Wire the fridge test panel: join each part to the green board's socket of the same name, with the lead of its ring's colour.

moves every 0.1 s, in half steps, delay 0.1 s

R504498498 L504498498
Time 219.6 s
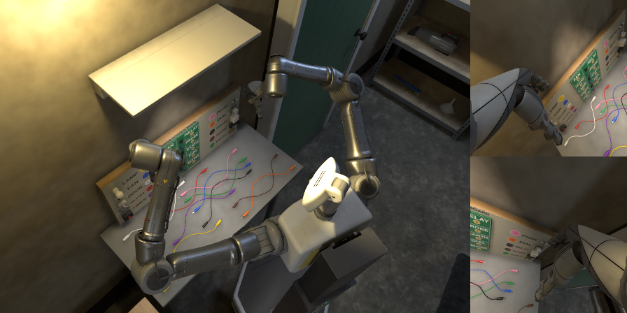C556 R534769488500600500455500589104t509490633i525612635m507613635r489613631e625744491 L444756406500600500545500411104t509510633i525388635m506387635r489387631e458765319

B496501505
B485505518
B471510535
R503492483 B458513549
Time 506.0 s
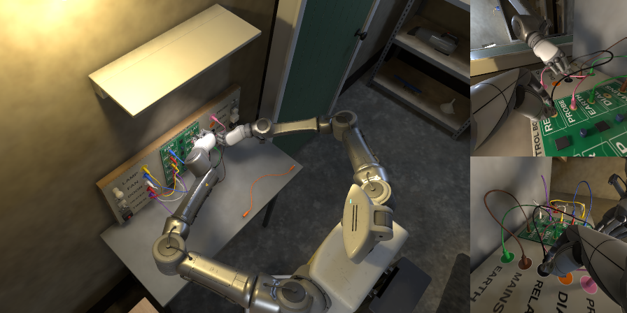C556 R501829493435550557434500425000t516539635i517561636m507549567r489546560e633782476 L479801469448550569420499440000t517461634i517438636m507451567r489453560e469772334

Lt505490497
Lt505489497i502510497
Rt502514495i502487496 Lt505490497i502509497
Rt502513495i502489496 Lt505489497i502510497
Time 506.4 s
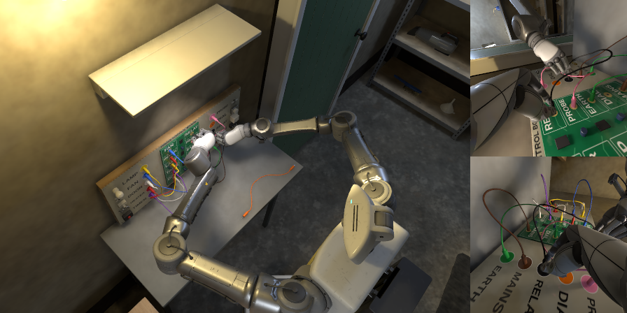C556 R501829493435550557434500425000t516539635i517561636m507549567r489546560e632782476 L479801469448550569420499440000t517461634i517438636m507451567r489453560e469772334

Rt502515495i502486496 Lt505487496i502513496
Rt502517494i503484494 Lt505485495i502515495
Rt502519493i503482493 Lt505483494i502517493
Rt502522492i503480491 L498500499t506480493i503520492
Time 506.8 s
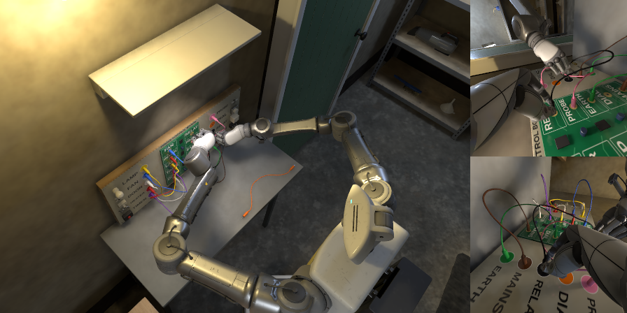C556 R501829493435550557434500425000t517539635i518561636m507549567r489546560e632782476 L479801469448550569420499440000t517461634i518438636m507451567r489453560e469772334

R496498502t502520493i502482493 L496500502t506480492
R491498507t503522492i504480492 L492498505t505480492
R489498510t503523492i504479492 L489498507t506480492i502520491
R488498512t502523491 L488500509t506481493i502521491
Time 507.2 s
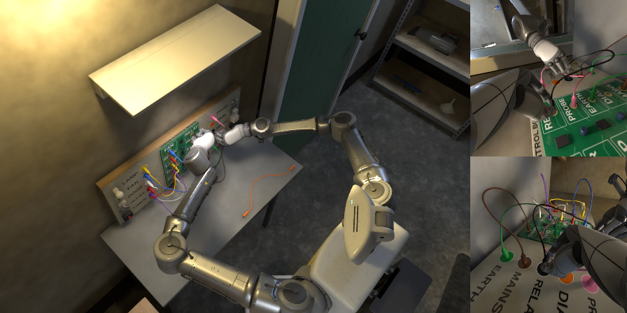C556 R500829494435550557434500425000t517540635i519561636m507549567r489546560e632782476 L478801470448550569420499440000t517460634i519438636m507451567r489453560e470771335

R490500506t502522492i500479491 L491500507t506481493
Rt502521492 Lt504485495i502515494
R495500501t501514495i497484493m500499503r500499502 L495502501t501495499i498506498
R497500501t500502498i499496497m500498508r500498506 L497504501t500501500i499500500
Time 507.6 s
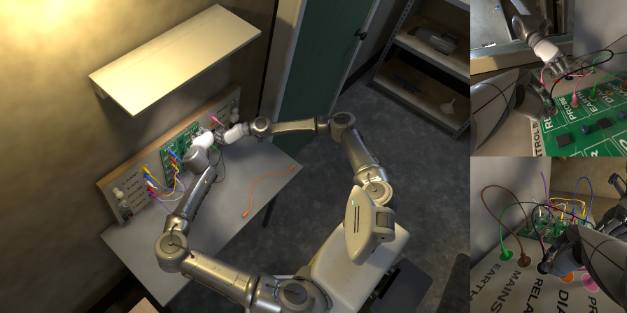C556 R499829494435550557434500425000t517541634i520562636m507549567r489546560e630783475 L478801471448550569420499440000t517460634i519438636m507451567r489453560e470770336

Rt499494499i499505499m500499507r500497508 L497502501i499500500
Rt499493500i498507500r500498507 Lt500501500i500500499
Rt499493500i498507500m499500502r500500506 Lt500501500i499499500
Rt499497500i498503500m499500502r500500503 Lt500503500i500497500
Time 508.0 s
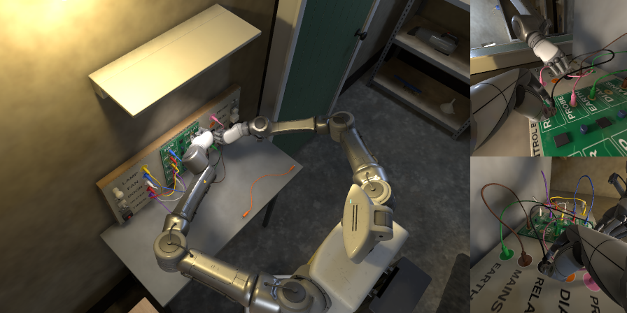C556 R499829495435550557434500425006t516535634i517567635m507548575r489543569e630783476 L477802471448550569420499440002t516462634i517436636m507451567r489453560e470771336

Rt500499500m500500502 Lt499505500i499495500m500501503r500501503
Rm500500502 Lm500501504r500503506
Ri500499500m500500502 Li500498500m500501508r500503507
Rt500501500m500500502 Lm499500505r500502507
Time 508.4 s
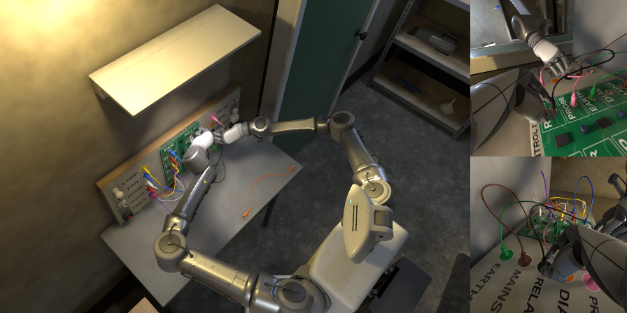C556 R499829495435550557434500425009t516533634i516569635m507547577r489543571e631783476 L477801471448550569420499440008t516467634i516432636m507453571r489455564e470771335

R501498494m500500502 L506500494502496501500i500501500r500501505
R506500490502502501500m500500502 L511502490502490501500m500500502
R510502487503502502500 L516502489502486501500m500500502r500500502
R510502487502502504500 L517502487503486502500m500500502
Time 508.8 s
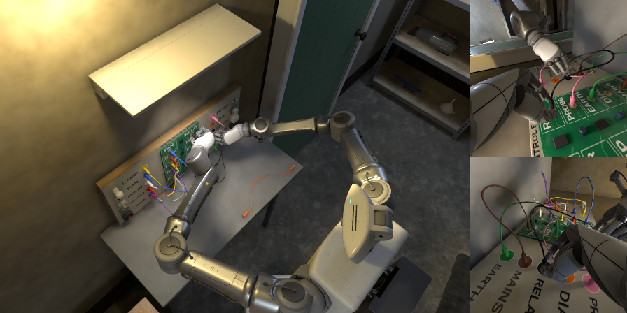C556 R500829494435549558433500425008t516533634i517568635m507547580r489543571e631783476 L478802470444549567423499436008t516467634i517432636m507453575r489457570e470774335

R510502487501502503500 L517504487503486502500m500500502
R509502489502504501500 L514502488502484504500m500500502
R508502491 L511500490502486504500m500500502
R504498493502500501500 L506500494502494501500m500500502
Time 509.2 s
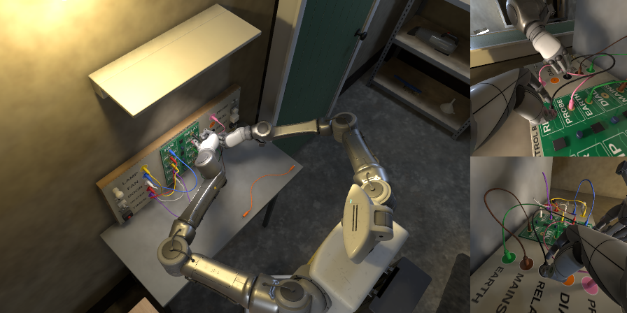C556 R502830492436548560432500427008t516533634i517568635m507547580r489543571e634784476 L481803468436547561431499428008t516467634i517432636m507453578r489457571e472783336

L502498497m500500502
hold
R499498497t500502500i500498500 Lt500497500i500505500
Rt500504500i500496500 Lt501495500i501506500
Li501506500
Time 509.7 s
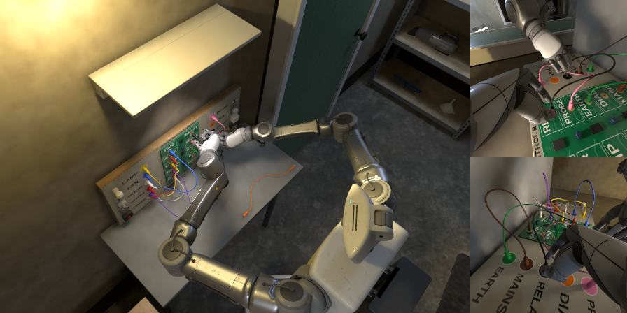C556 R502830492435547560432500427007t516534634i517567635m507547580r489543571e634784475 L481803468435547560432499427007t516467634i517433636m507453580r489457571e473785336

Rt500503500i500496500 Lt501496500i501507500
Rt500503500i500496500 Lt500496500i500506500
Rt500503500i500496500 Lt501496500i501506499
Rt501503500i501496500 Lt500496500i500503499
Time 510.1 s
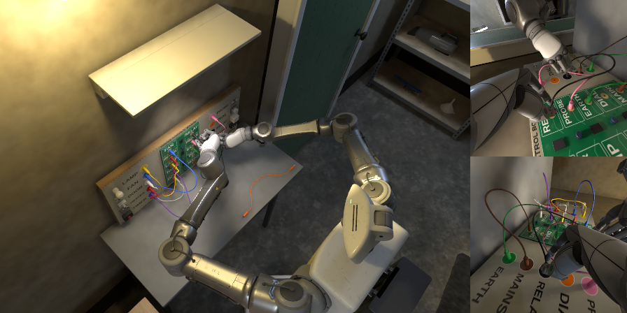C556 R502830492435547560432500427001t516538634i517562635m507547580r489543571e634784475 L482803468435547560432499427000t517461634i518441636m507453580r489457571e473785336

Rt501504500i501496500 Lt500496499i501507498
Rt500501500i500499500 Lt501492497i502512496m500500497r500499497
Rt501506498i501493498m500500499r500500499 Lt501488496i503516495r500500497
Rt501511497i502488496m500500496r500500497 Lt501487496m500500496r500500497
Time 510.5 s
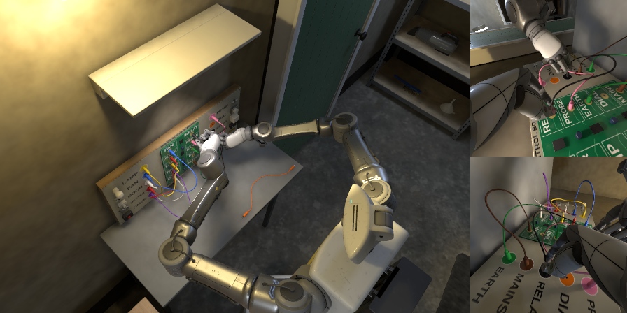C556 R502830492435547560432500427000t517540635i518560636m507547580r489543571e634784475 L482803468435547560432499427000t517461635i518443636m507453579r489456571e473785336

Rt501514496i502486495 Lt501487496i502515495m500500497r500500497
R498496499t501513496m500500497r500500497 L498496499t501487496m500500497r500500497
R495496501t501513496m500500497r500500497 L495496501t502486495i502515494m500500497r500500497
R492496505t501513496i502486495m500500497r500500497 L491496504t502484495i503516494m500500497r500500497
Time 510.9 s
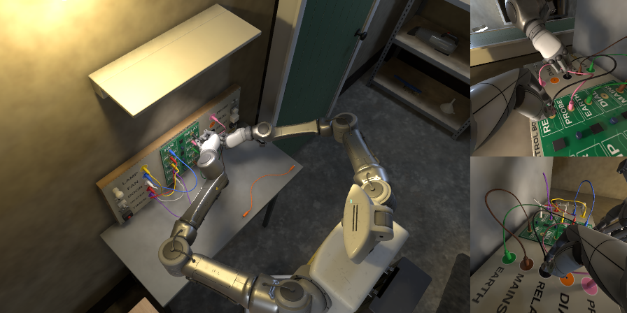C556 R502830492435547560432500426000t517541634i518558636m507547576r489543568e634784475 L482803468435547560431499427000t517461635i518445636m507453575r489456566e473785336

R489496507t501513496m500500497r500500497 L487498506t502483495m500500497r500499497
R486498512t501513496m500500497r500501497 L483500509t502484495m500500497r500499497
R484498516t501513496m500500497r500501497 L482502510t501486496m500500497
R482498519t501513496m500500497r500501497 L481502512t501489497i496508496m500499497r500499498
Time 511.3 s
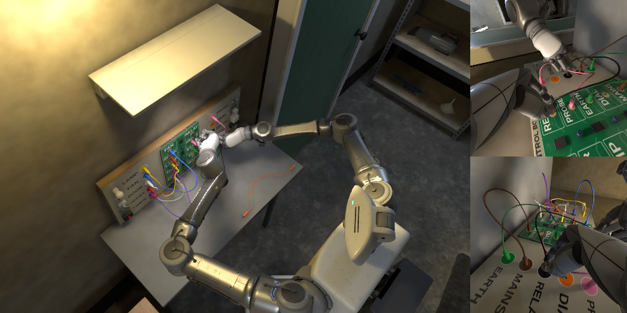C556 R501830492435547559432500426000t517541634i518558636m507547573r489544564e633785475 L481802468435547560432499427000t517457634i525450634m507453571r489455563e473784337

R478500522t501513496m500500497r500501498 L477502514t501494499i495504498m500499499r500499500
R478504517t501513496m500501497 L476504516i496505498m500500502r500499501
Rt501510497i502490497r500502499 L477498514t501491498i499506498r500500502
Rt501508498i502492498m500500501r500501501 Lt501487496i500505498
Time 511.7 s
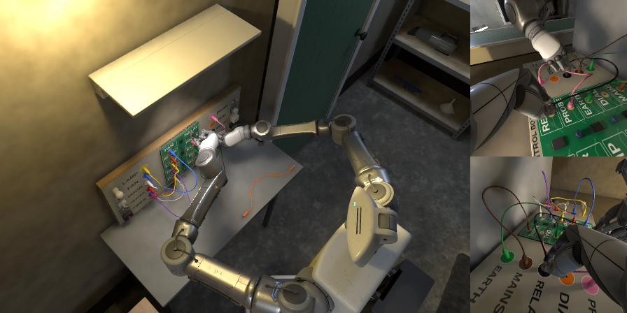C556 R500830493435547559432500426000t517541634i518558636m507548569r489545561e631786475 L480803469436547560431499427000t517461635i520452633m507452569r489454562e474784337

Lt502485495i501506497
Ri501492497m500499504r500499503 Lt502483495i501507497m500500499r500500499
Lt502482494i501508496
Lt502481494m500499498r500499498
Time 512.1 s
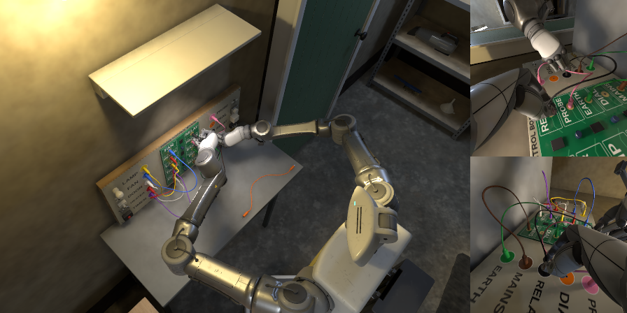C556 R500830493435548559432500426000t517540635i519558636m507548570r489546562e631785475 L479803470435547560431499427000t516462636i521453633m507452571r489455563e474784338

Lt502481494m500499498
R485500514m500500501r500500501 L486490503t502481494
R493498503t500505498i500496498m500500503r500499502 L498490496t501487496i499503499m500501502r500501502
R507496492t500498499i499504499m500500505r500499505 L512490488t500498498i498491502m500501507r500502506
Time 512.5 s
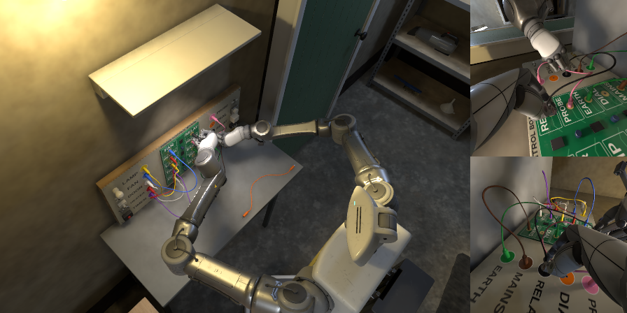C556 R500830493435547560432500426000t517541634i518558636m507547572r489545564e631785475 L479803470435547560431499427000t516462636i521452633m507452569r489454561e473784338

R518490481t499493500i498509500m500500507r500499506 L525484478t499505499i497482502m500501507r500502508
R531482467t499493500i499510500m500500502r500499505 L537472466t499506499i497480501m500500507r500502507
R538466460t499494500m500500502 L542462460i497481499m500500506r500501505
R536462463m500500501 L537464462i498490499m500500502
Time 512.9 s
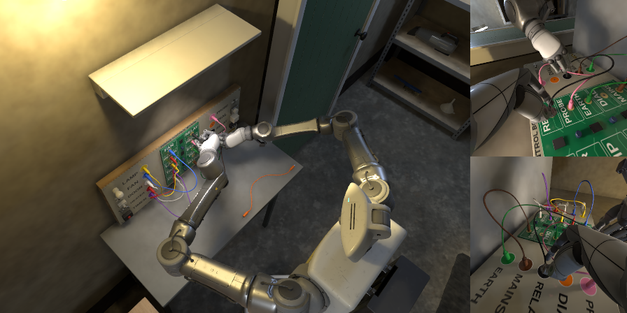C556 R503829490435547560432500427005t516535634i517565635m507547579r489544570e636781476 L482802466435547560432500427003t516464634i518437636m507453576r489456569e472784335

R520478479t500499500 L521478477i499499500m500500502
R503494495i499500500 L503494495i500503501
hold
hold
